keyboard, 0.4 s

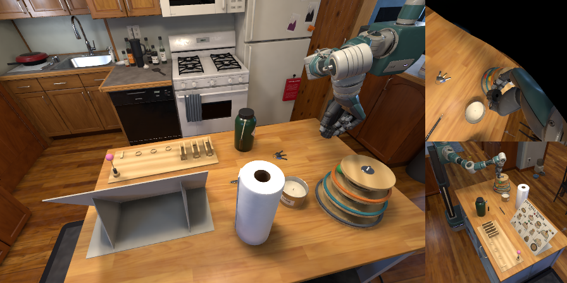R 361 382 504, -31 95 -5, 94 31 14, 26, tips 15 25 124, 23 65 126, 6 67 125, -10 43 56, -22 42 51. Base. Camera 667, -2 64 77, 100 4 0

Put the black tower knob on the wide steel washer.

> d38 f10 s22 i1 q20 l2 x15
